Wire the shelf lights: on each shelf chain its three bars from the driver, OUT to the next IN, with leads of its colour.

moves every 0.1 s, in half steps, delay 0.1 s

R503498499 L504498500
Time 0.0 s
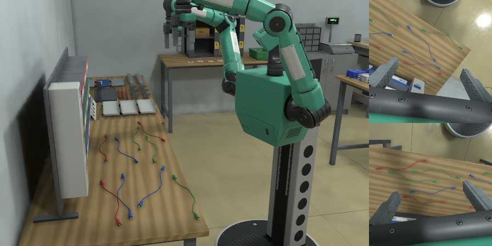C520 R484581749500600501552501415110e555553803 L498562635501600500552500415110e586533617

B503502496
B511509487
B523517475
B533524463
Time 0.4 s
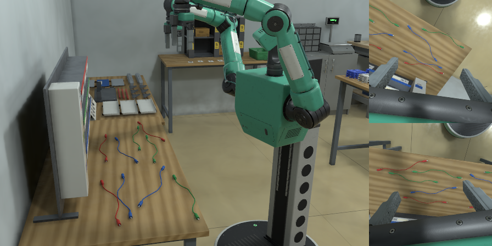C520 R485581750500600500549500413110e557553799 L495562635501600500549499413110e581533612

B542530454
B547533448
B549534446
B548534446
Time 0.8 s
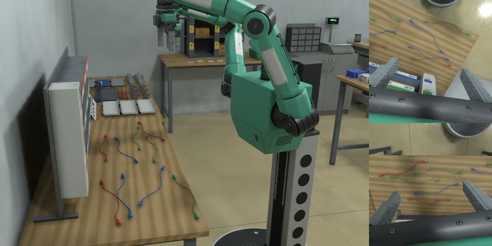C520 R485581745500600501537501407110e563553788 L479563630501600500537500407110e566533600

B545532449
B538527457
B530521467
B520514478
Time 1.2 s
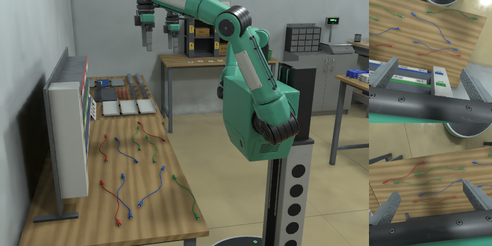C520 R485581742500600501523501403110e569553773 L463563629501600500523500403110e543533586

B508507489
hold
hold
L503498497
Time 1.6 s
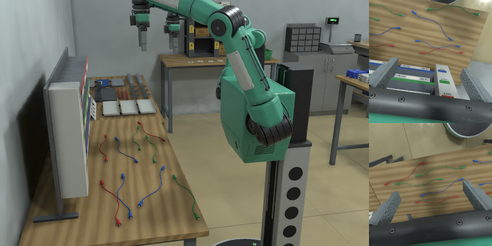C520 R486581743500600501520501402110e571553769 L460562631501600500520499402110e537533583

hold
hold
hold
hold
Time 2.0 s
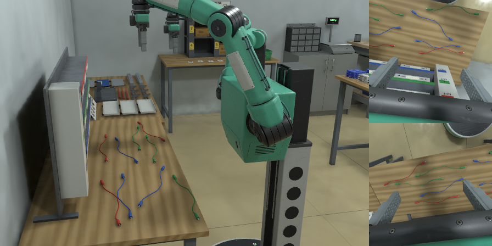C520 R485581742500600501520501402110e570553769 L459563630501600500520500402110e536533583

hold
hold
hold
R501500498
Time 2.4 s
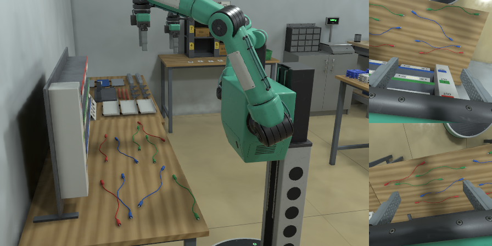C520 R485581743500600501520501402110e570553769 L460562630501600500520499402110e536533583

R497504503501500503500
R491512509502500505500
R486520516502498510500
R480528519503498512500
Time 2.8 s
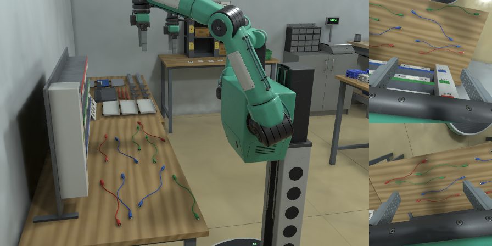C520 R483584745496600502520502402110e570555771 L460562630501600500520500402110e536533583

R474534523506496516500
R465540528507494519500
R459546527508494521500e496532527
R452552526508492526500e495538529
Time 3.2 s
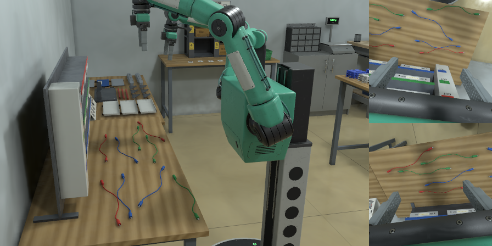C520 R476591750485599505523508403110e570560776 L460562630501600500520500402110e536533583

R445554523509486528500
R440554516510482531500
R436554506511480534500
R431552492511474538500
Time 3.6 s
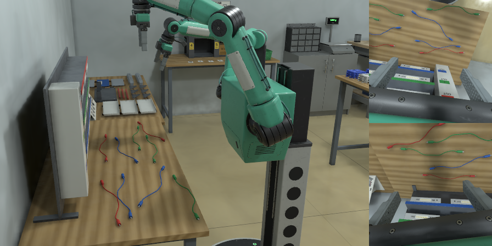C520 R463604755463593509530521407110e568570783 L460562630501600500520500402110e536534583

R428550475512468541500
R429542454512462545500e472572538
R431530430512456550500e465580537
R434504414512450556500e463582532
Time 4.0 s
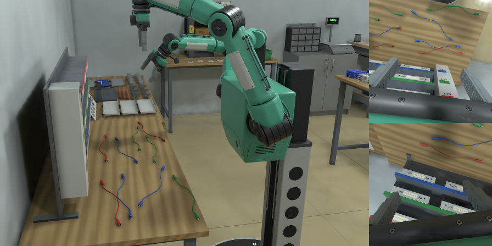C520 R447615749434575503543541419110e564584791 L460562630501600500520499402110e536533583

R437464413516448565500e467574524
R444426417520448575500e469570519
R460400415525446580500e468568516
R479386411531446585500e462566511
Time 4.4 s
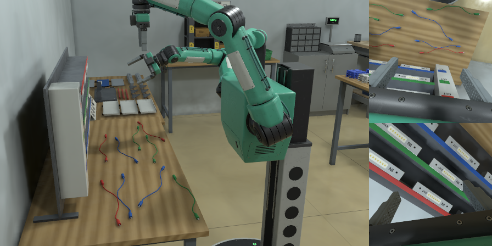C520 R433606731409536479542573445110e556601797 L460562630501600500520500402110e536533583

R504384405536450589500e463560509
R532386393539450593500e456552504
R556396383542450594500e449544501
R580414379544452595500
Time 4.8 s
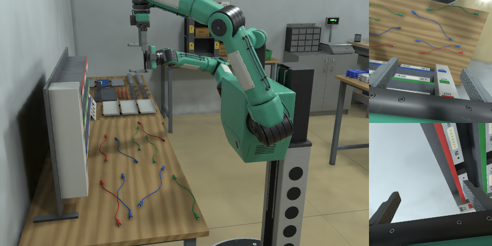C520 R437579706421482442489598483110e545616798 L460562630501600500520499402110e536533583

R601438377546452596500
R618460378548452597500
R627488387548454597500
R632518396551452599500
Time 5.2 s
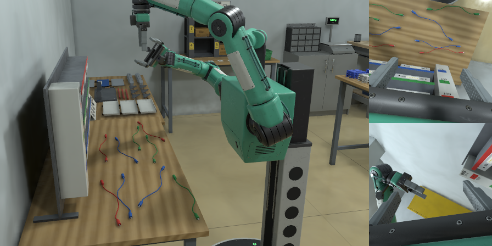C520 R457571683462467414434575500110e535620797 L460562630501600500520499402110e536533583

R627546411551452594500e438496482 Le493502501
R617570428552454592500e443486480
R617596437557448601500e442474478
R589608460557450590500e442472478
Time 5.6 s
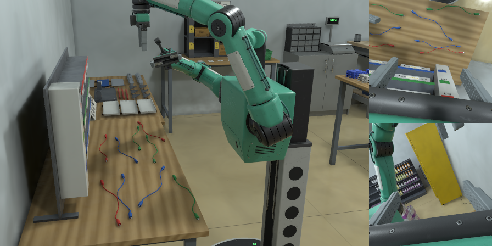C520 R483583665511496401402515489110e522620794 L460562630501600500520499402110e536533583

R560608486555456581500e453468478
R538608504555458576500e457466478
R518600519556460570500e462460478
R498590532556462565500e465456475
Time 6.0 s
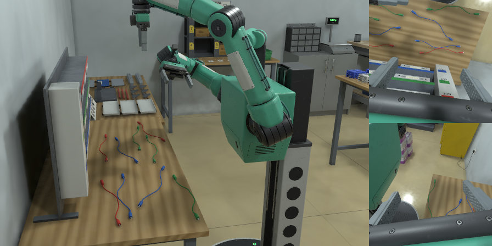C520 R494607663529548417417470453110e511613789 L460562630501600500520499402110e536533583

R484576543555466558500e474456479
R475562550553470553500e481456480
R467544553551474548500e483456479
R461530555551478543500e485458480
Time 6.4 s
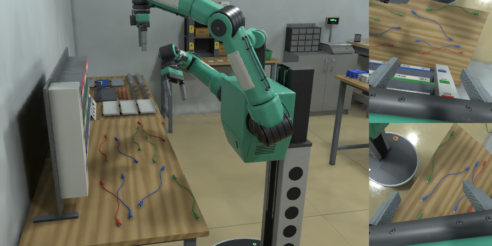C520 R490624673516586451448465422110e506604784 L460562630501600500520499402110e536533583

R462516553547482537500e489460482
R464506549542486533500e492464483
R468498545538488528500e495468487
R473492540534492522500e497470488
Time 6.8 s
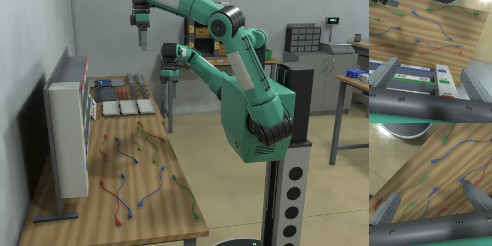C520 R481627684495599484466483407110e504595780 L460562630501600500520499402110e536533583

R479490532527494517500e496478489
R484490526522496515500e499484493
R489490519516496512500e501486494
R492492512512498508500
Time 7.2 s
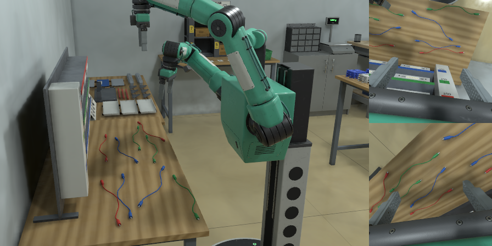C520 R476626692483598503472497404110e503590778 L460562630501600500520499402110e536533583

R498494504
hold
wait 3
R503498497
R506496496
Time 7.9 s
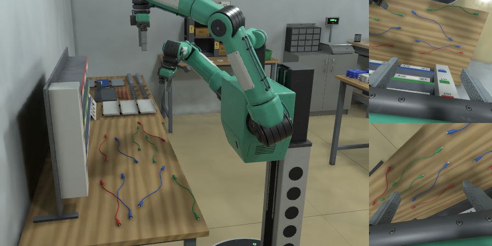C520 R475625693481598506472500404110e503588778 L460562630501600500520499402110e536533583

hold
hold
R500502496501502503500 L502512490500496500500
R495508491501506503493 L501528483499492502493e494502466
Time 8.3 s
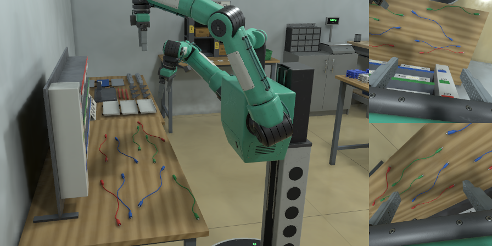C520 R476625693480598506472500404110e503588778 L460563630501600500520499402110e536533583

R489514482501510503500 L498550471500486504500e486506436
R482518476501512503492 L493572459499480506494e481512418
R476526471501516503500 L490592449499474506500e470524407
R470530469501518503493 L489604447498470508493e471528410
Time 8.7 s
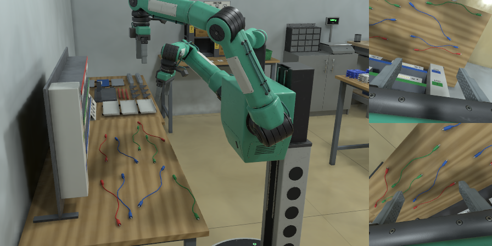C520 R472628689479597508464500407096e500586774 L458576623498600499533499405097e534534570

R466532469500520504500 L487610443498468508500e473532419
R468532470500520504493 L488608444497468507493e480526438
R467534467502520505500 L489610442497468507500e487520457
R466534464502520505493 L489606442497468507493e481526456
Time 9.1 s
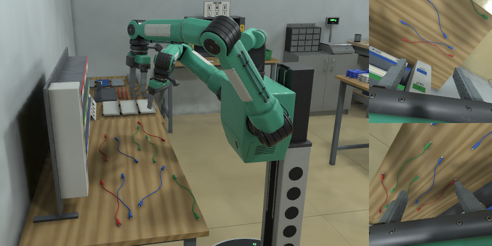C520 R464636682479597512450500413082e492584767 L455601611493600495555500416083e530540553

R464538463503520503500 L489608442495468506500e475532460
R462540463503520503493 L488608441495468506492e468538461
R460544462502522505500 L488610441495466506500e466538469
R461548460502522505492 L489610442493464506492e461546469
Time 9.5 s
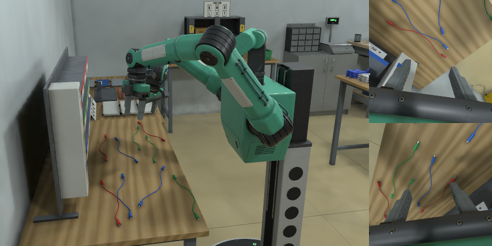C520 R455645674479596518437501422068e483582756 L452625598490599489574500432068e525546543

R462552458502522505500 L489610442493464506500e454560461
R458556457502524505491 L489610442493464506492e449572457
R457564454503524503500 L490610440491462505500e448580456
R456570451503524503491 L492612441491460505491e449588459
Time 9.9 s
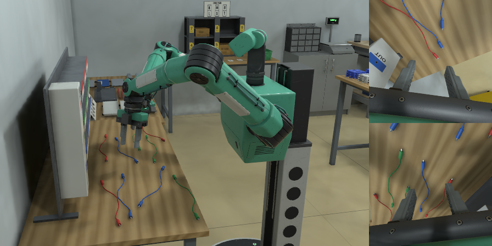C520 R446658665480595524424500435051e473584742 L449650586491598481589500455052e516558535

R457576449503524503500 L493610444491458505500e451594462
R458584448503526503491 L495608445489458504491e455590473
R462590449503526503500 L498606448489458504500e461590480
R465596451502526505493 L502606453488458501493e464592483
